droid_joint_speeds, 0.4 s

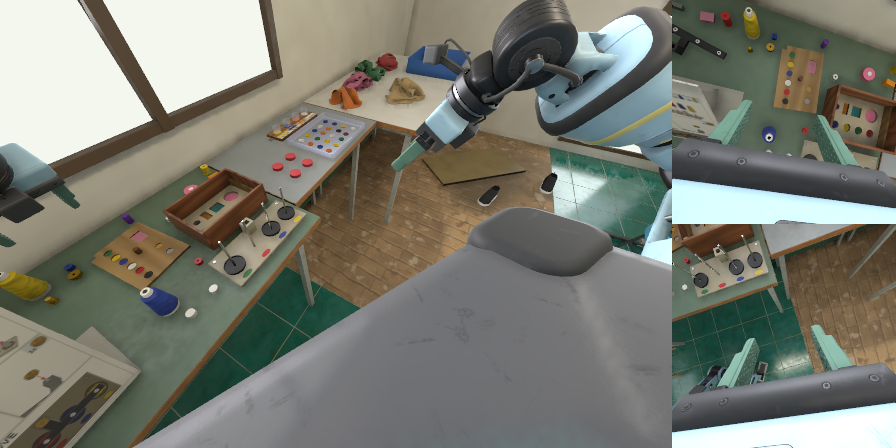R joints 100 86 -56 131 -87 81 21, 411 -352 1121, 46 19 -87, 41 -91 2, 67. L joints 128 39 -99 98 -107 91 91, 588 252 1101, 42 27 -87, 55 -84 1, 78. Torso joints 456. Base. Head -30 50. Camera 150 -39 1367, 56 -32 -77, -50 -87 0

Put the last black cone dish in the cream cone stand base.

[0.02, 0.00, 0.01, 0.00, 0.01, 0.02, 0.00, 0.39, 0.01, 0.47, -0.12, -0.03, -0.08, -0.21, -0.37, 0.29, -0.004, 0.000, 0.000, 0.000, 0.00, 0.00]
